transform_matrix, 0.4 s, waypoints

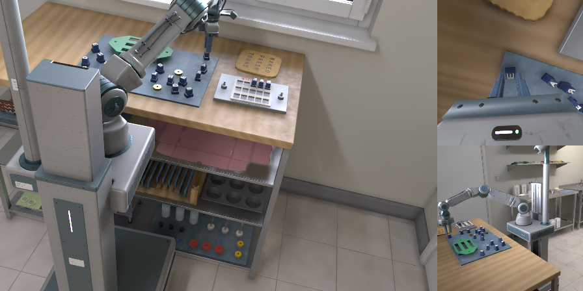R 699 -198 61, 0 0 -100, -93 -35 0, 25. Base. Camera -948 -419 971, 76 5 -65, 17 -98 11
matrix: 0.355 -0.935 0.000 0.699 -0.935 -0.355 -0.003 -0.198 0.002 0.001 -1.000 0.061; gripper: 0.025
base: 0.000 0.000 0.000

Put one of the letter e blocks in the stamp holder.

matrix: 0.343 -0.939 -0.002 0.698 -0.939 -0.343 -0.003 -0.197 0.002 0.003 -1.000 0.032
